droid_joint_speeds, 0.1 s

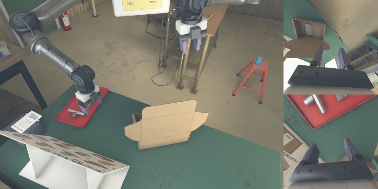R joints 65 56 -96 102 70 -67 6, 460 -318 965, 0 0 -100, -70 72 0, 74. L joints 94 28 -88 102 92 -101 75, 503 103 1250, 0 14 -99, -1 99 14, 40. Torso joints 518. Base. Camera 1081 -188 1605, -71 13 -70, 18 98 -1

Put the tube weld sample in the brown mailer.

[0.00, 0.51, -0.15, 0.10, 0.06, 0.28, -0.94, 0.22, -0.01, 0.00, -0.01, 0.00, -0.01, 0.01, 0.00, 0.57, 0.006, 0.000, 0.000, 0.00]
